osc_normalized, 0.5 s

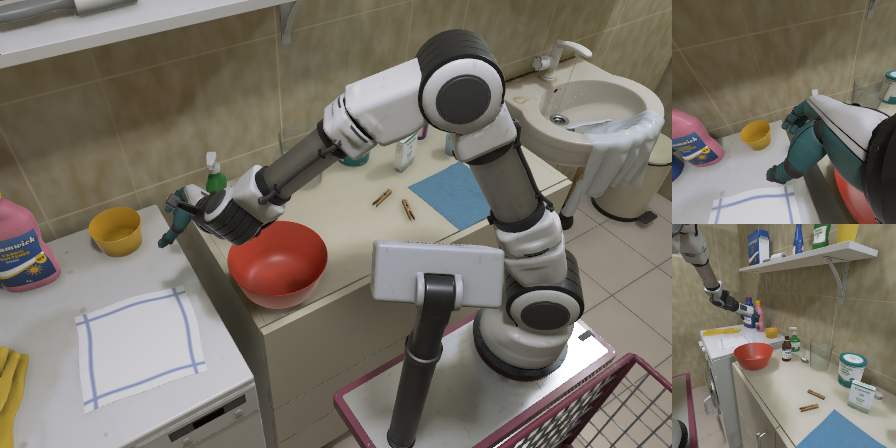R 737 392 224, 37 57 -73, 85 -52 3, 69, tips 15 5 125, 21 89 125, 4 89 125, -12 90 122. Camera -14 513 934, 59 -39 -71, -53 -85 2

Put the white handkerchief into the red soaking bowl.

[-0.321, 0.571, -0.334, -0.121, 0.093, 0.083, -0.44, 0.000, 0.000, 0.000, 0.000, 0.000, 0.000, 0.000, 0.000, 0.000, 0.000, 0.000, 0.000]
